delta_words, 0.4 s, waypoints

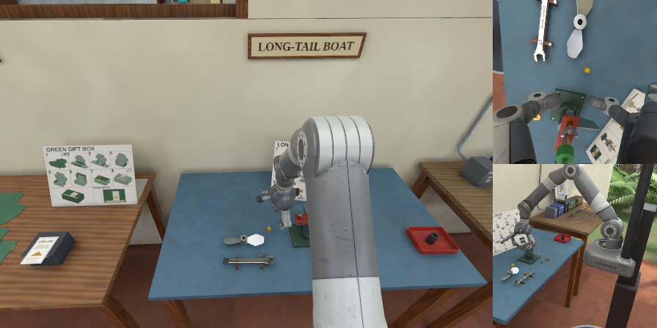R 133 769 614, -1 100 5, -22 -5 97, 43, tips 0 -34 158, 30 125 157, 0 32 160, -30 123 159. Base. Camera 926, 0 63 78, 100 0 0

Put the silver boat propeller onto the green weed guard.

R left 130 down 82 near 15 tipaway 1 ccw 11t500500500i500500500m500500500r500502498 B500500500
